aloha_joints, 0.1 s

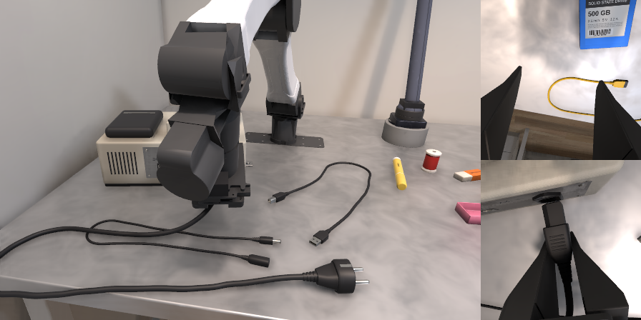R joints -10 43 72 89 99 -21, 358 -397 45, -43 -9 -90, -22 98 1, 19. L joints 0 22 80 75 88 1, 396 296 112, 4 -4 -100, -2 100 -4, 75. Camera 818 -288 301, -89 -14 -43, -16 99 2
[-0.008, 0.375, 1.405, 1.317, 1.533, 0.012, 1.00, -0.177, 0.755, 1.262, 1.554, 1.733, -0.361, 0.25]

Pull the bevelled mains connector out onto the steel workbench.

[-0.008, 0.375, 1.405, 1.317, 1.533, 0.012, 1.00, -0.119, 0.755, 1.200, 1.509, 1.662, -0.349, 0.12]
